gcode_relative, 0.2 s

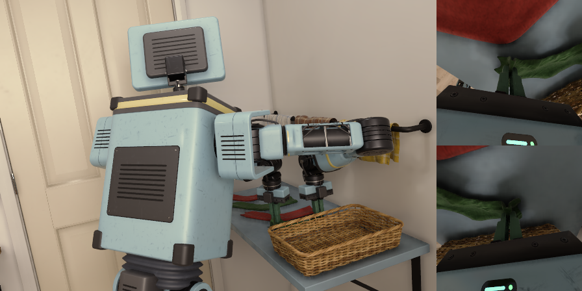R 371 -334 840, -8 -7 -99, 77 -64 -1, 5. L 320 -187 839, 1 0 -100, -12 -99 0, 5. Base. Camera -814 -684 1352, 84 52 -17, 50 -85 -13

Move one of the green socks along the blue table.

T1 G91 G1 X10.7 Y14.3 Z24.3 A0.5 B0.0 C-0.1 S6.9
T2 G91 G1 X10.6 Y14.2 Z24.3 A0.0 B0.0 C0.0 S6.8
